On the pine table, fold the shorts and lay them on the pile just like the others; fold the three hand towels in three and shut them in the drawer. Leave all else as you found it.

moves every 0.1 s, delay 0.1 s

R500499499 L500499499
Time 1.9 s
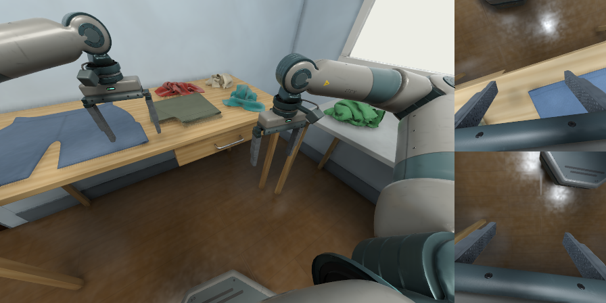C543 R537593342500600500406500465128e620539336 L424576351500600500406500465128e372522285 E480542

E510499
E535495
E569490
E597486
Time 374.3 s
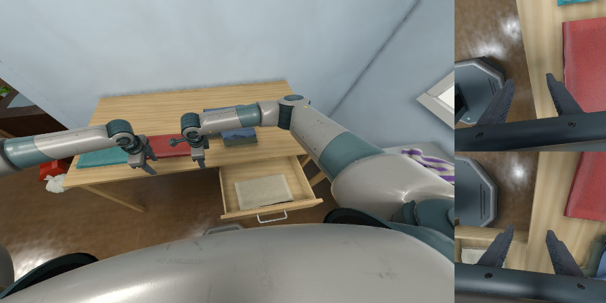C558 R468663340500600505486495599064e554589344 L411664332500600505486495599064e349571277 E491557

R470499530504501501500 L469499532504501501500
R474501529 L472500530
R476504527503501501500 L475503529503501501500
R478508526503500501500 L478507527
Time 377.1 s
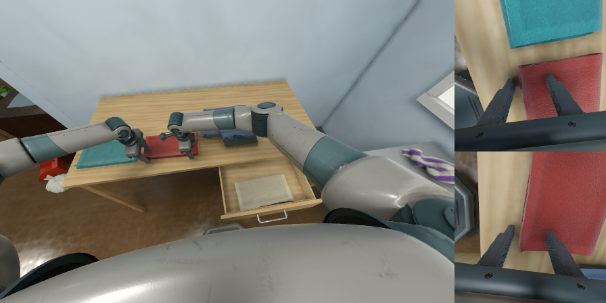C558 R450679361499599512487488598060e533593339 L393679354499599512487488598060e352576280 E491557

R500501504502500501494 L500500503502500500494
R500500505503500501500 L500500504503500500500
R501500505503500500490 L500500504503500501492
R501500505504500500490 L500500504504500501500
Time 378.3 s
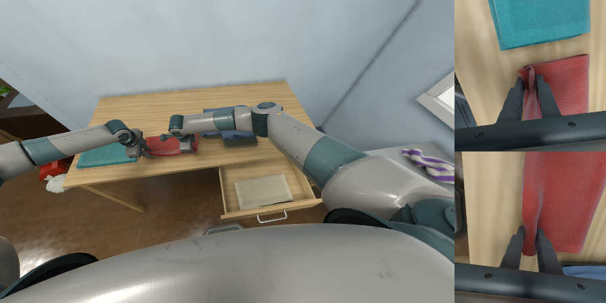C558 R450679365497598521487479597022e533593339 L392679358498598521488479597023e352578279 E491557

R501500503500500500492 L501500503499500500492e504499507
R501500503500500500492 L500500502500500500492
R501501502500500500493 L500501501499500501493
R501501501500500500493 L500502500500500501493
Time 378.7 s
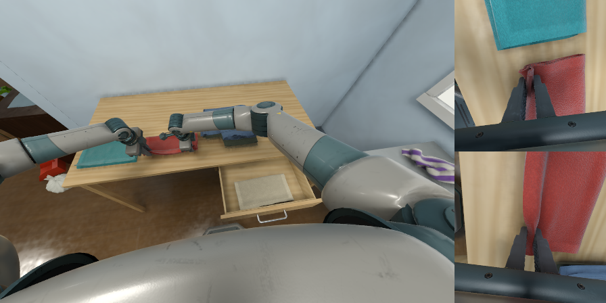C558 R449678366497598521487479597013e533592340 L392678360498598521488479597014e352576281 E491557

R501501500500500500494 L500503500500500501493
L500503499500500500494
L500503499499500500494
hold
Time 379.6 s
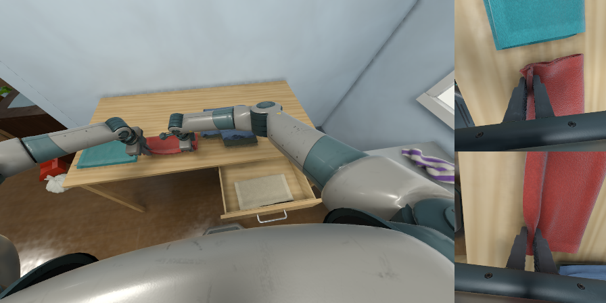C558 R449678367498598521487479597012e532592340 L392678360498598521488479597012e352576281 E491557

R500470506498500500500 L499472503498499500500
R501465504 L500465503
R501462502498500500500 L501461501498500500500
R502461500498500500500 L502461498498500500500
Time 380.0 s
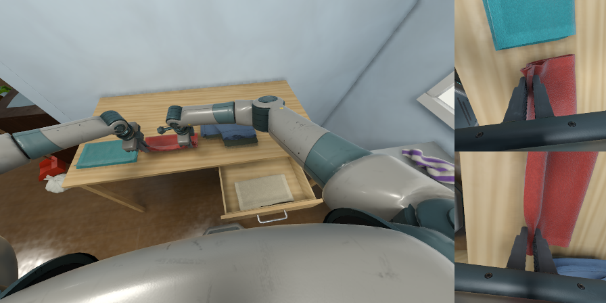C558 R449670368498598519487481597011e534588341 L392670361498598519487481597011e352573280 E491557

R502459497497500499500 L502459496497500500500
R502458494496500499500 L501458493496500500500
R502456490496500499500 L502456490496500500500e495478499
R503456485496500499500 L502456485496500499500e494477497
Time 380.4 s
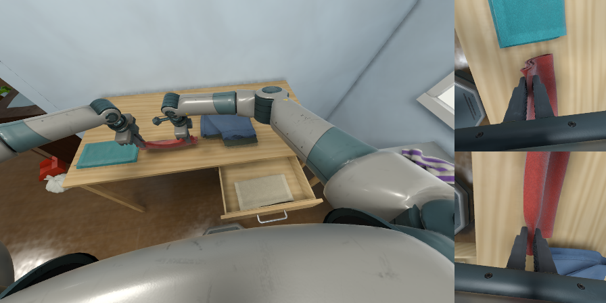C558 R449658367498599516487484598011e534581344 L392658360498599516487484598011e350568280 E491557

R503460481496500500500 L503460482496500499500
R504467478496500499500 L504467479496500499500
R507477476496500499500 L507477476496500500500
R511485474 L511484473
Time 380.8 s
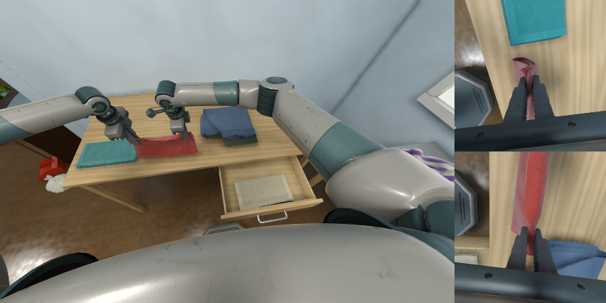C558 R450646362498599512487488598011e536575346 L393646355499599512487488598011e347561278 E491557

R517490471497500500500 L517490470497500500500
R523493467 L522492466
R529494464498500500500 L529494464
R533495464498500499500 L533495464498500500500
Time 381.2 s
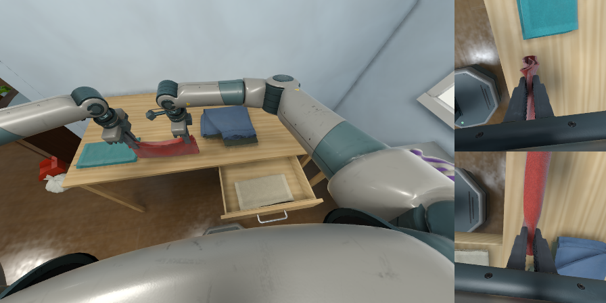C558 R455643353499600510487490599011e540574347 L398643346499600510487490599011e346559275 E491557

R536496467498500499500 L536496466
R538498471497500499500 L537497471498500500500
R540499476 L539498476
R542500481499500500500 L542499480e512503521
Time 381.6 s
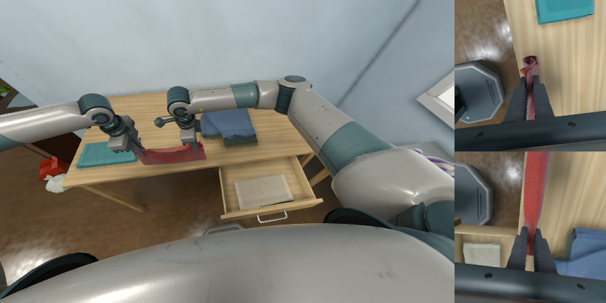C558 R465642344499600508487492599011e549575348 L408642336499600508487492599011e346560275 E491557

R546500485 L546500483500499500500
R551500487501499500500 L551500486
R556501489 L555501488
R559501490 L559501490
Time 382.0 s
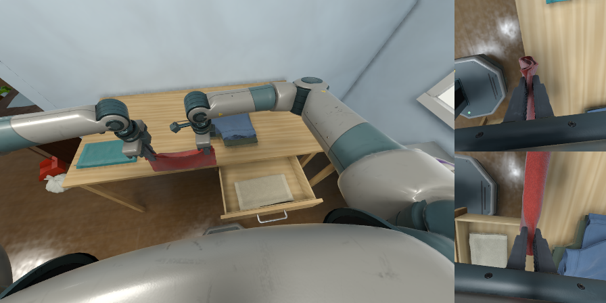C558 R479642339498600508486492599011e562577348 L422642331499600508486492599011e350561282 E491557

R562502492 L562501491501500499500
R564502493501500499500 L564502492
R565503495 L565502493e546512546
R564503496 L564502495501499500500
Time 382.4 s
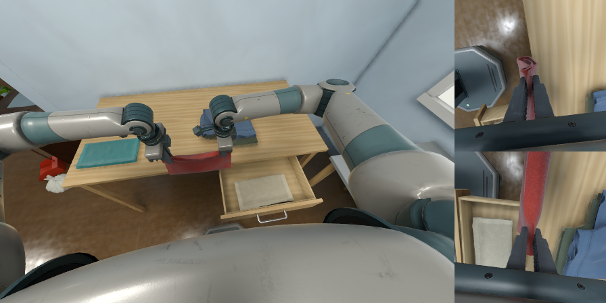C558 R498643337498600509486491599011e580577346 L441643328499600509486491599011e360566295 E491557

R562503497501499500500 L562502497
R560503499 L560503498501499500500
R558502501501499500500 L559503499502500500500
R557502502 L557503500502500500500
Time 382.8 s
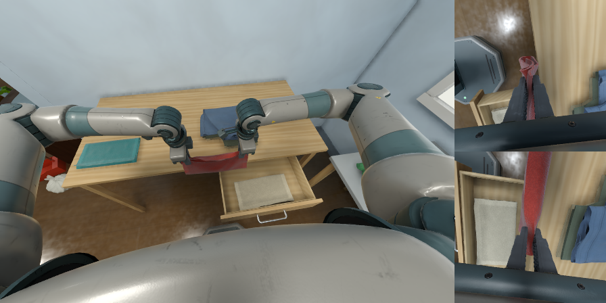C558 R517644337498599510485489598011e600576340 L460644328499600510485490598011e375569309 E491557

R557502502502500499500 L557502501503500500500
R557503503 L557502503
R557503503503500500500 L557502503503499500500
R557503503 L557503503
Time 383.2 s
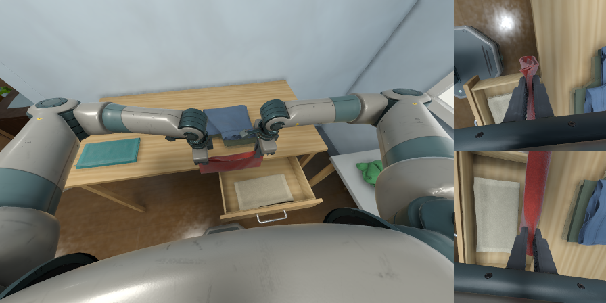C558 R534645338499599512485488598011e618574330 L477645329498599512485488598011e392573319 E491557

R556503504503499500500 L556504503503499500500e557506520
R553503504 L554504503
R550504504502499500500e542485459 L550504503503500500500
R546505504502500500500 L546505503
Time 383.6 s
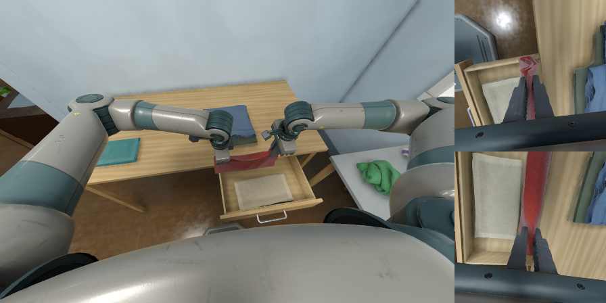C558 R551647339498599514484486598011e634570317 L494647330498599514484486598011e409575325 E491557

R541506504503500500500 L541506503503500500500
R536507503503500500500 L536507503
R531510503504500500500 L531509503504500500500
R528513504505500500500 L527513503505500500500
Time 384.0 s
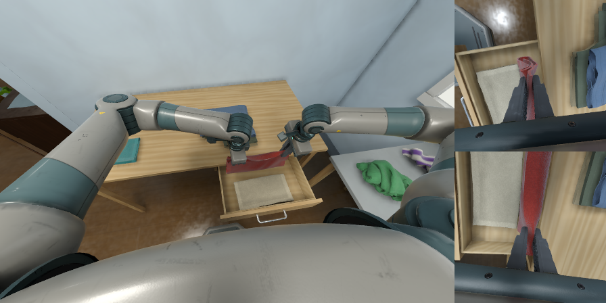C558 R564649341497599517484483597011e644566305 L507649332497599516484484597011e423577328 E491557

R524518504506500501500 L523518503507500500500
R521523504507500501500 L521523503507500500500
R517527503507500501500 L517527503507500501500
R514528503507500501500 L514528503507500501500
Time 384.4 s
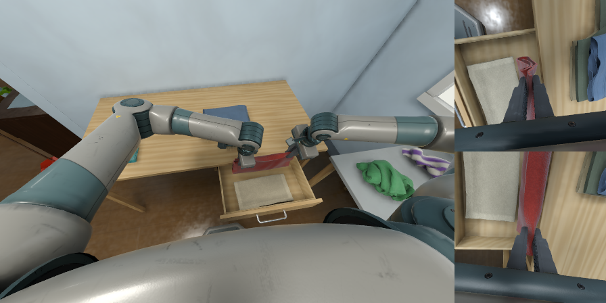C558 R572655343496597522484477596011e649566297 L515655333497597522484478596011e432581328 E491557

R509521501 L509521502
L504513501
hold
L499501499
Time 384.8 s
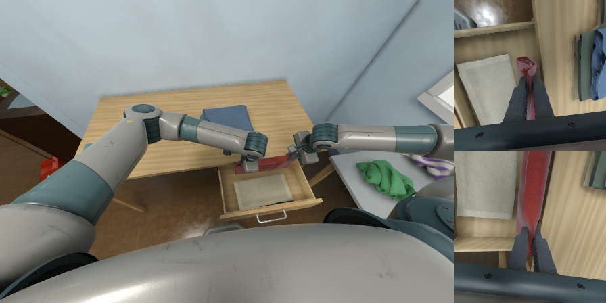C558 R575662343495596527485473595011e651568294 L518662334496596527485473595011e437585327 E491557

R499499499
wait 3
R498498499
R497498499
hold
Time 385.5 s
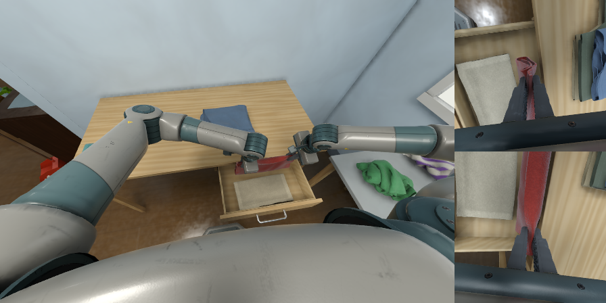C558 R575662343496596527485473595011e651568294 L518662334496596527485473595011e437585327 E491557

hold
L499499499
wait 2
R499513502502500500500 L498513502503500500500
R499527505504500500500 L498526504505500501500
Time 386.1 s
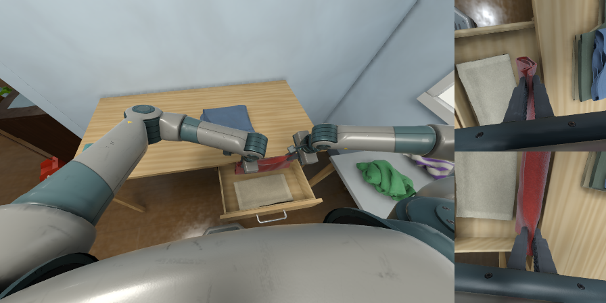C558 R574662343496596527485473595011e651568294 L518662334496596527485473595011e437585327 E491557

R499536505506500501500e494517503 L498536505506500501500
R499536503507499501500e495517501 L499536503506500501500
R499531497506499501500e497514499 L500532498506500501500
R500527490505500501500e498514496 L501527490505500500500
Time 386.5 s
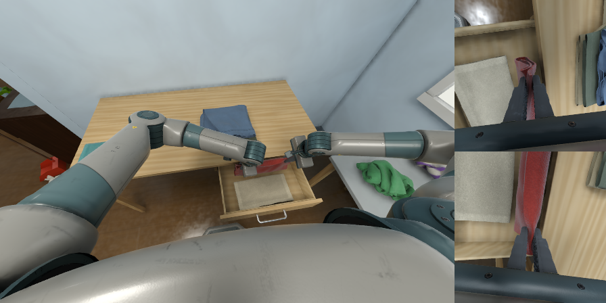C558 R574671345495595531485468594011e649573295 L518671336495595531485468594011e438590325 E491557

R501523482504500501500e500511493 L502523482505500500500
R502522476504500500500 L502522476
R503524470502500500500 L502524471
R503527467500500500500 L503527467500500500500
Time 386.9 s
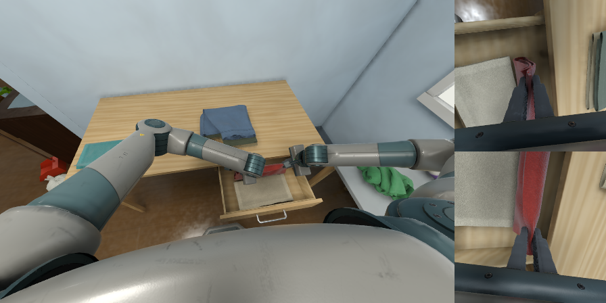C558 R575679341494593536485464592011e649576293 L518679332494593536485463592011e441596322 E491557

R504529465498500500500 L504529465498500500500e510523487
R504530465497500500500 L504531464497500500500e510522487
R503530466497500499500 L504530466496500499500
R503529468496500499500e499520487 L503529468496500499500
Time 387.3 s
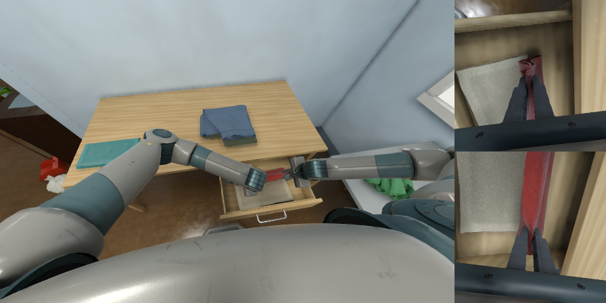C558 R576688331494594535485465592011e650581290 L519688322494593535485464592011e444604318 E491557

R503526472496500499500e499520485 L502527472495500499500
R503523475495500499500e499517487 L502524475495500499500
R502519479495500499500e498513492 L502520479495500499500
R501516483495500499500e497509498 L501516483495500499500
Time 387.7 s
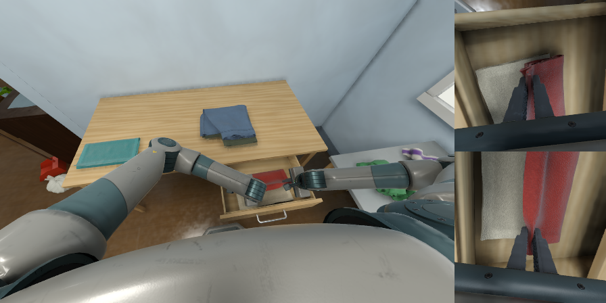C558 R577697322495595531485469594011e649586286 L520697313495595530484469594011e445610314 E491557

R501512487495500499500 L501513487495500499500
R501509490495500499500 L500509490496500499500
R500505493 L500505493497500499500
hold
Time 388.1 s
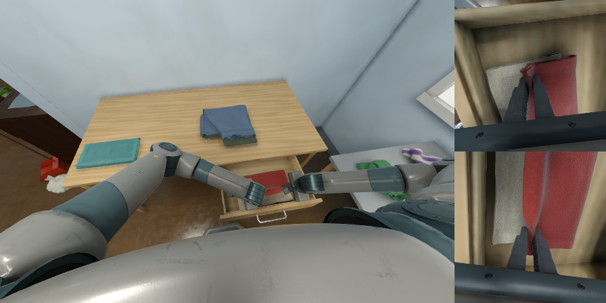C558 R578702318496597526485474595011e648589286 L521702309496597526484474595011e445613312 E491557

hold
R500500498
hold
hold
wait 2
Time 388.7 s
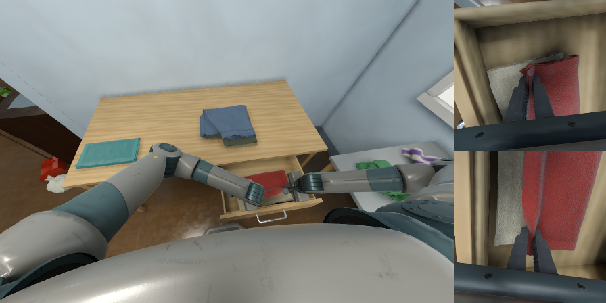C558 R578703317496597524484476596011e648589286 L521703308496597524484475596011e445613312 E491557

hold
R500500499
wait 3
R500499495497500499500 L500499495497500500500
R501498491494500499511 L500499491494500499511
R501498489492500499500 L501499489492500499500
R501498489492500499509 L501499490492500499508
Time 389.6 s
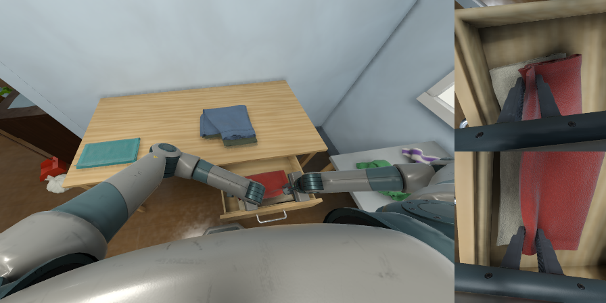C558 R578703316497598521484479596022e648589286 L521703306497598521484479596022e445613312 E491557

R500498490492500499500 L501499490492500499500
R500499491492500499509 L501499491492500498509
R500499491493500499500 L500499492493500498500
R500499493493500499500 L500499493493500498500
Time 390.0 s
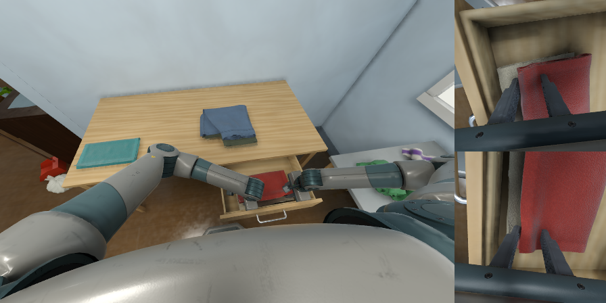C558 R578703313498599512484487598040e648588288 L522703304498599512484487598039e443614312 E491557

R500499495495500499500 L500499495495500499500
hold
R499499498
hold
